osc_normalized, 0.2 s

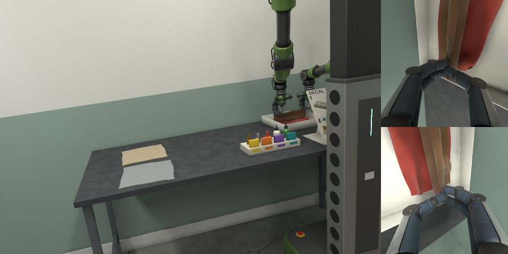R 577 -180 884, 53 1 -85, 85 0 53, 0, tips 0 -4 141, 12 7 144, -12 7 144. L 574 22 885, 53 1 -85, -85 -1 -53, 0, tips 0 6 141, 12 -3 143, -12 -6 144. Base. Camera -1143 929 1331, 95 -17 -25, -21 -97 -12

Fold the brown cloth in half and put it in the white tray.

[-0.082, -0.001, -0.073, 0.003, 0.032, 0.000, 1.00, 0.000, 0.000, 0.000, 0.000, 0.000, 0.000, 0.000, 0.000, 0.000, -0.085, 0.000, -0.076, 0.003, 0.029, -0.007, 0.99, 0.000, 0.000, 0.000, 0.000, 0.000, 0.000, 0.000, 0.000, 0.000, 0.000, 0.000, 0.000]
